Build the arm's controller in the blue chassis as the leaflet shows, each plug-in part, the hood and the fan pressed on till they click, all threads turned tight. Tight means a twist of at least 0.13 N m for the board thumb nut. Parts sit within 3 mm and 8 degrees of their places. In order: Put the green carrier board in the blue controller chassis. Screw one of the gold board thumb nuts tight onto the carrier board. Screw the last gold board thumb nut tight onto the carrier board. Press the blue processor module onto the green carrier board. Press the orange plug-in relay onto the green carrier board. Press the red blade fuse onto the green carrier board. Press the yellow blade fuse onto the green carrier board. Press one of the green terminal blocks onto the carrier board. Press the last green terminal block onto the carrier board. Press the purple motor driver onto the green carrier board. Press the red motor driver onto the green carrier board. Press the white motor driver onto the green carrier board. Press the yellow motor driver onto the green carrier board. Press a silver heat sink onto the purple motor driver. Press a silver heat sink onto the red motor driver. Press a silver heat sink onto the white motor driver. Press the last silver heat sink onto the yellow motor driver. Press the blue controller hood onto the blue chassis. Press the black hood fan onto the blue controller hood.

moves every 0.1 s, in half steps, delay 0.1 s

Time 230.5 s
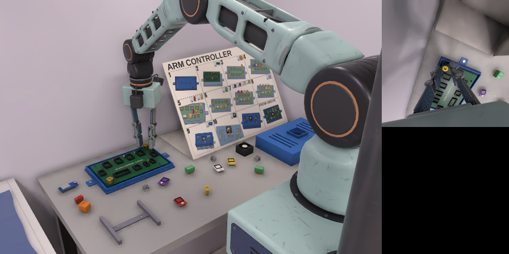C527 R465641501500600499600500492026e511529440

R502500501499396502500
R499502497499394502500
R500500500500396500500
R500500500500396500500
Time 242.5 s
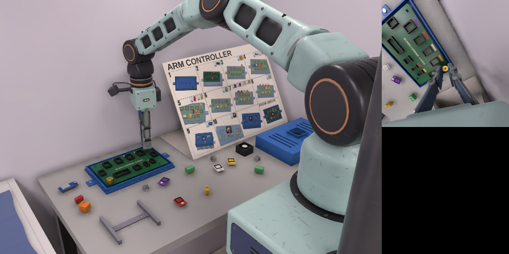C527 R465641502500600499468501595016e519532445

R501500498500546500500e504498500
R498500499500588500500
R498500499500608500500
R498500499500610500500
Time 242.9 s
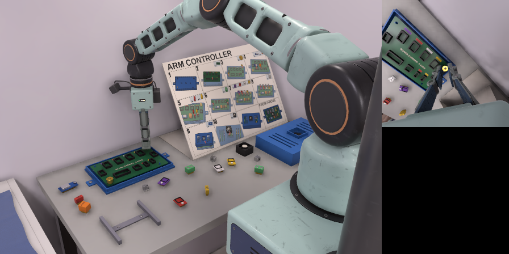C527 R465641502500600499512501599016e517531444

R498500499500608500500
R500498500500610500500
R500498500500610500500
R499498502500608500500
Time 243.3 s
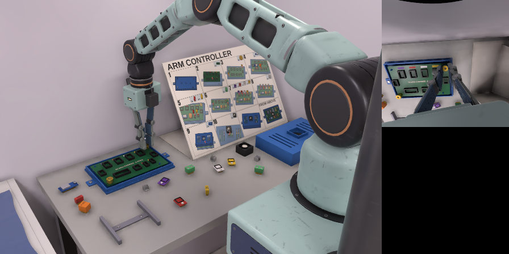C527 R465641501500600499581501558016e514529442

R499498502500608500500
R499498502500608500500
R499498502500610500500
R500498500500610500500
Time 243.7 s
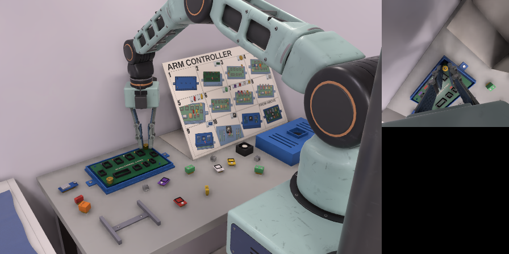C527 R465641501500600498598500480016e510529439

R500498500501608498500
R500498500501610498500
R500498500501610498500
R500498500500602500500
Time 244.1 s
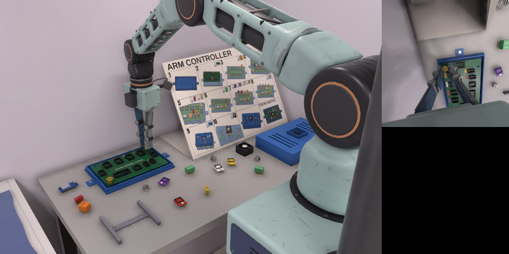C527 R465641502499600499552499414016e505529436

R500498500500564500500
R500498500499520497500
hold
R501498498500500500500
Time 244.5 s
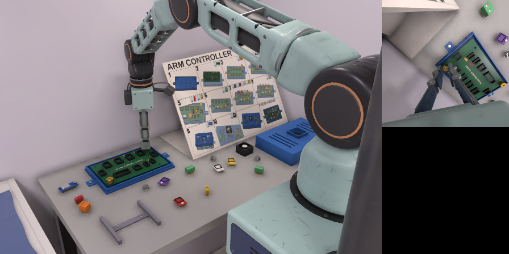C527 R465641502500600499515499401016e503529435

hold
hold
R501498498500500500510
hold
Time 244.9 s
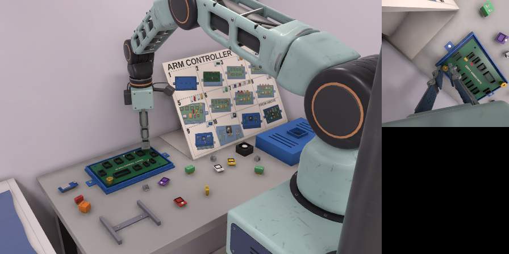C527 R465641502500600499515499401016e504529435

hold
hold
R500500500500498500500
R502500501500488500500
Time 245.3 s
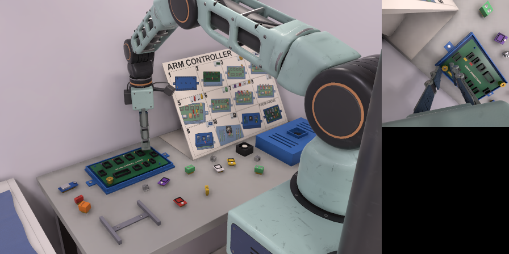C527 R465641501500600499515499401027e504529435

R502500501500472500500
R499500502500444500500
R497500501500418500500
R500500500500406500500
